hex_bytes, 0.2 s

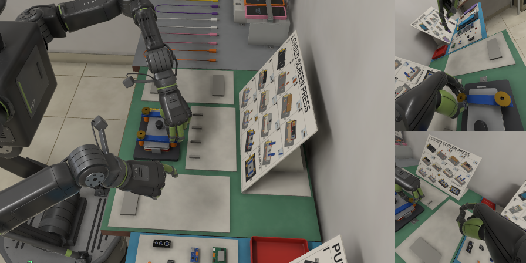R -108 780 570, -4 95 32, 99 0 14, 0, tips 32 78 94, 29 110 121, 5 40 64, -10 37 59, -22 37 54. L -68 877 815, 0 100 0, -44 0 90, 15, tips 18 -31 124, 24 -61 125, 5 -62 125, -10 -43 56, -22 -42 51. Base. Camera 934, 1 73 69, 100 -1 0

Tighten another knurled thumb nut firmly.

800800800800800800FFF8008008008008008008008008008008008008008008008008008007F88059A6FEC7EF7F6800800800800800800800800800800800800800800800800
